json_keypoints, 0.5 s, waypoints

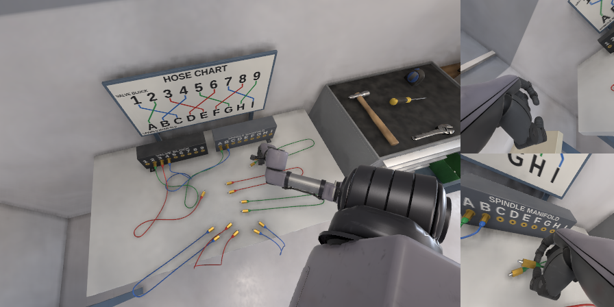R 291 -479 62, 12 14 -98, 38 -92 -8, 0, tips 15 34 108, 22 55 109, 5 45 63, -12 43 56, -28 40 51. L 406 311 296, 48 15 -86, -87 21 -45, 12, tips 16 -28 108, 23 -66 109, 5 -43 74, -11 -40 66, -27 -38 59. Base. Head -58 62. Camera 194 -55 896, 25 -40 -88, -85 -52 0
{"right": {"points": [276.0, -495.0, 179.7, 287.1, -469.2, 62.5, 294.8, -488.1, 60.9], "thumb": [15.1, 34.4, 107.8], "index": [21.6, 54.7, 109.5], "middle": [5.0, 45.0, 62.8], "ring": [-11.8, 43.0, 56.1], "little": [-27.8, 40.2, 51.0]}, "left": {"points": [348.5, 292.3, 399.3, 392.3, 314.2, 288.7, 419.9, 307.5, 302.8], "thumb": [15.8, -27.7, 107.9], "index": [22.6, -65.8, 109.3], "middle": [5.0, -43.2, 73.9], "ring": [-11.3, -39.8, 65.9], "little": [-27.1, -37.7, 59.2]}, "base": [0.0, 0.0, 0.000], "head": [-1.018, 1.083]}

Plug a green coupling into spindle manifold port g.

{"right": {"points": [239.7, -501.9, 177.7, 267.4, -472.9, 64.2, 261.2, -491.3, 59.7], "thumb": [18.3, 48.9, 100.7], "index": [20.5, 41.1, 100.6], "middle": [5.0, 45.0, 62.7], "ring": [-11.7, 43.0, 56.0], "little": [-27.5, 40.3, 50.9]}, "left": {"points": [348.5, 292.2, 399.3, 392.4, 314.0, 288.6, 419.9, 307.4, 302.7], "thumb": [15.8, -27.5, 107.9], "index": [23.2, -65.8, 109.3], "middle": [5.0, -43.2, 73.7], "ring": [-11.4, -39.7, 65.8], "little": [-27.4, -37.9, 59.0]}, "base": [0.0, -0.1, 0.000], "head": [-1.017, 1.083]}
